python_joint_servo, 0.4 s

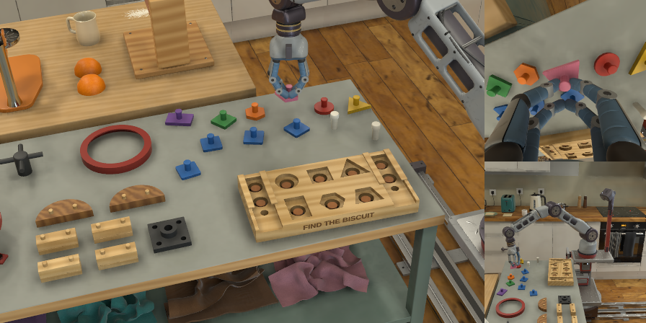R joints 65 48 68 7 71 129, 595 -593 74, 5 17 -98, -95 30 0, 9, tips 18 -13 146, 18 12 147, -18 5 144, -18 -6 144. Torso joints 383. Base. Camera 1068 931 1126, -17 -76 -62, -97 26 -5
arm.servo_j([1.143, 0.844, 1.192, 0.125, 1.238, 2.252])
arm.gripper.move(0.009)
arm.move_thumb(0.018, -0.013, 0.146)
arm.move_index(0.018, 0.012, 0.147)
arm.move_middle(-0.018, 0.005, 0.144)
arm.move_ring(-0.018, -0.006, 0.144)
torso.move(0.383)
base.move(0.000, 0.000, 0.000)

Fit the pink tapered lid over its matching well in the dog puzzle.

arm.servo_j([1.115, 0.753, 1.344, 0.085, 1.199, 1.987])
arm.gripper.move(0.000)
arm.move_thumb(0.018, 0.000, 0.141)
arm.move_index(0.018, -0.007, 0.138)
arm.move_middle(-0.018, -0.006, 0.138)
arm.move_ring(-0.018, 0.004, 0.139)
